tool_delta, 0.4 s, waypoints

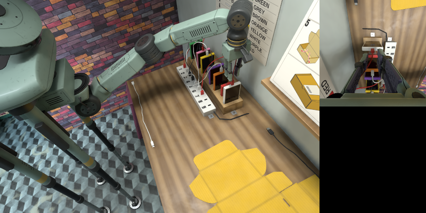R 181 578 617, -1 100 3, -96 0 -29, 24. Base. Camera 798, -16 75 64, 98 20 0

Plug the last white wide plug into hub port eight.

R462538495499503464526 B500500500
